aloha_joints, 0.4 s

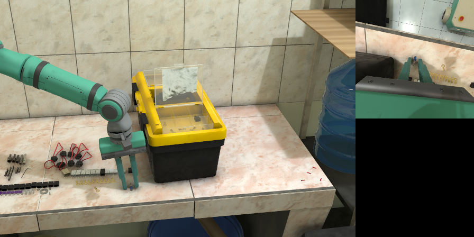R joints 0 74 113 105 115 67 64, 373 -418 16, 1 -11 -99, -5 99 -11, 24. Camera -712 -404 858, 86 -12 -50, -14 -99 1
[0.000, 1.294, 1.979, 1.840, 2.014, 1.171, 1.118, 0.19]

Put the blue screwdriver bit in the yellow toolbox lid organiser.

[0.000, 1.293, 1.980, 1.838, 2.017, 1.169, 1.118, 0.00]
